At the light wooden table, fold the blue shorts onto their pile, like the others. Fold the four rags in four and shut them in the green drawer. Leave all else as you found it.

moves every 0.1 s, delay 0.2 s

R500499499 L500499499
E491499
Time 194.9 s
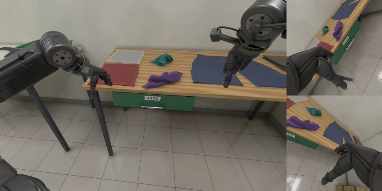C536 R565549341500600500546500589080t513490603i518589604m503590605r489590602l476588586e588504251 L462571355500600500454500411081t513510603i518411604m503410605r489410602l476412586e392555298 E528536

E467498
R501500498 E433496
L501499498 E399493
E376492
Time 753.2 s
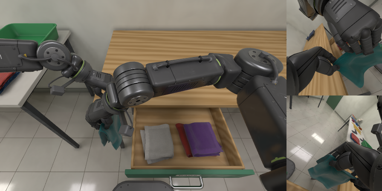C552 R472594292500600500400500507001t514534604i518549607m501546606r490540603l477540592e566557312 L471594317501600500400501493004t516466603i519450607m508450606r490460602l477459592e389527279 E500552

R500516495 L500516497
R501518497 L501517498
R501518497 L501517499
R501518497 L501517499
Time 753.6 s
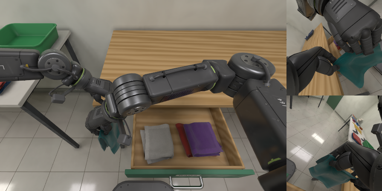C552 R471599291500600500400500507001t514534604i518549607m501546606r490540603l477540592e566560312 L471599316501600500400501493004t516466603i519450607m508450606r490460602l477459592e388531279 E500552

R501514497 L501513499
L500508499
hold
hold
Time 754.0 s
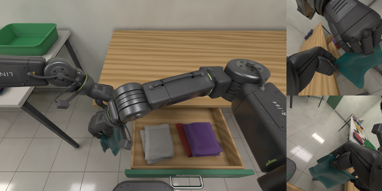C552 R471604290500600500400500506001t514534604i518549607m501546606r490540603l477540592e566564311 L471604316501600500400501493004t516466603i519450607m508450606r490460602l477459592e389533280 E500552

hold
hold
hold
hold
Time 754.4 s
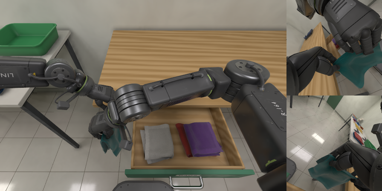C552 R471604290500600500400500506001t514534604i518549607m501546606r490540603l477540592e566564311 L471604316501600500400501493004t516466603i519450607m508450606r490460602l477459592e389533281 E500552

hold
R501504499 L501503500
R501508499 L501507500e502505504
R502512499 L502511500e501510505
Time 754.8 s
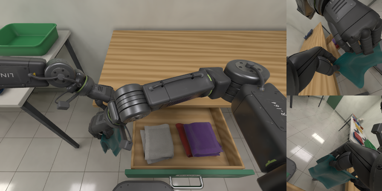C552 R471605290500600500400500506001t514534604i518549607m501546606r490540603l477540592e566564311 L471605316501600500400501493004t516466603i519450607m508450606r490460602l477459592e389533281 E500552

R502514498 L502513500e502512506
R503515498 L502515500e502511506
R503516498 L503517499
R506518499 L505518500
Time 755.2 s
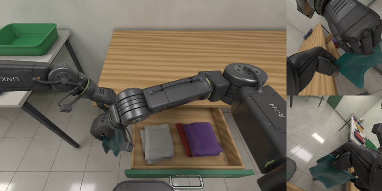C552 R471609290500600500400500506001t514534604i518549607m501546606r490540603l477540592e566567310 L471609316501600500400500493004t516466603i519450607m508450606r490460602l477459592e389536282 E500552

R509519499 L508518500
R513519499 L512518500
R515517498 L515516499
R518514498 L518513499
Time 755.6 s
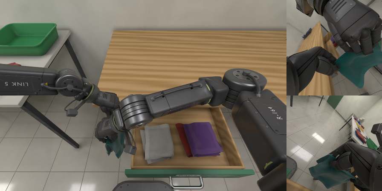C552 R474615291500600500400500506001t514534604i518549607m501546606r490540603l477540592e569571309 L473615316500600500400500493004t516466603i519450607m508450606r490460602l477459592e391538286 E500552

R520511499 L520510500
R523509499 L522508500
R524507498 L524507500
R526506498 L526506500
